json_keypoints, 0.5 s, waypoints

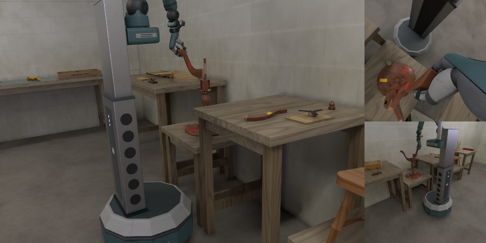R 379 139 1093, 65 -5 -76, -75 12 -65, 13, tips 16 26 124, 16 64 125, 7 45 63. Base. Camera -468 -1550 1154, 42 87 -26, 89 -45 -6
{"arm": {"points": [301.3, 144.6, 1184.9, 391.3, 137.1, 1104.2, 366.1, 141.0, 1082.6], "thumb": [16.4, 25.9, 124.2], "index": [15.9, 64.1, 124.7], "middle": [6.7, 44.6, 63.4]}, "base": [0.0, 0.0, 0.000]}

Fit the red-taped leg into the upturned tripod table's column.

{"arm": {"points": [298.5, 149.8, 1179.1, 382.9, 142.7, 1093.5, 367.5, 145.0, 1080.5], "thumb": [17.2, 45.5, 118.3], "index": [18.5, 46.0, 118.3], "middle": [6.7, 44.8, 63.7]}}
